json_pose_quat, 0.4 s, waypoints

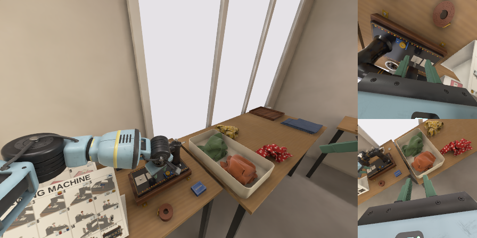R 376 -409 1249, 66 17 -73, 24 -97 -1, 30. L 512 102 977, 29 13 -95, -70 71 -12, 41. Base. Camera 117 2 1464, 89 2 -45, 2 -100 0
{"right": {"position": [0.376, -0.409, 1.249], "rotation": [0.050, -0.924, -0.112, -0.363], "gripper": 0.030}, "left": {"position": [0.512, 0.102, 0.977], "rotation": [0.159, -0.384, 0.910, 0.002], "gripper": 0.041}, "base": [0.000, 0.000, 0.000]}

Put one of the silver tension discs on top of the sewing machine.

{"left": {"position": [0.424, 0.170, 1.023], "rotation": [0.108, -0.563, 0.819, -0.009]}}
